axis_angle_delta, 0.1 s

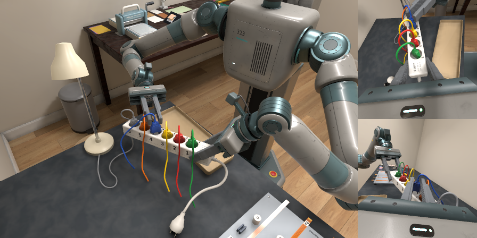R 577 -66 189, 53 85 2, 84 -53 6, 23. L 553 99 146, 22 -61 -76, -97 -20 -12, 55. Camera 954 383 708, -55 -51 -66, -68 73 0

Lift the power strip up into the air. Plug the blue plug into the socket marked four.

right position: 0.0 0.0 -0.4; rotation: -0.01 0.12 0.99 0.5; gripper: 1.3
left position: 0.0 0.0 0.2; rotation: -0.94 -0.34 0.02 0.9; gripper: 4.5
